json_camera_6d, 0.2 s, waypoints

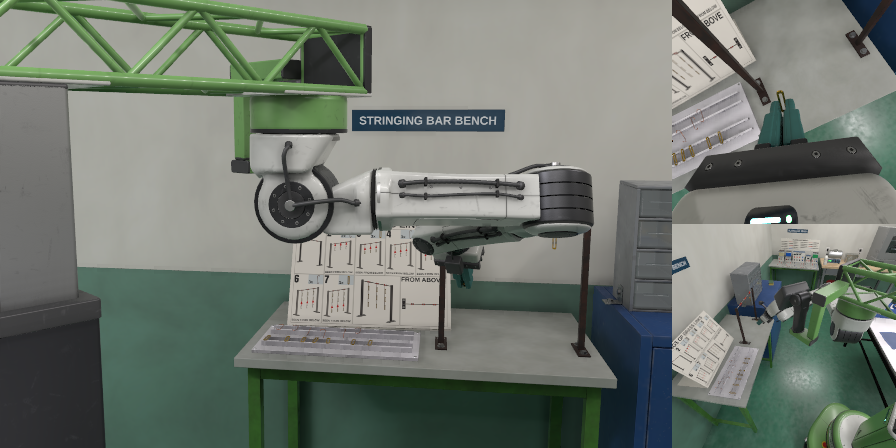R 277 121 1461, 27 66 70, 90 7 -42, 7. Base. Camera 1337, 0 -99 -14
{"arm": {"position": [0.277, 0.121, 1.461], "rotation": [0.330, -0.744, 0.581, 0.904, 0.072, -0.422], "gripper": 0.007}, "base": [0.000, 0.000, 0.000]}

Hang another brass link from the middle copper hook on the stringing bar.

{"arm": {"position": [0.305, 0.108, 1.462], "rotation": [0.248, -0.844, 0.476, 0.925, 0.061, -0.374], "gripper": 0.000}, "base": [0.000, 0.000, 0.000]}
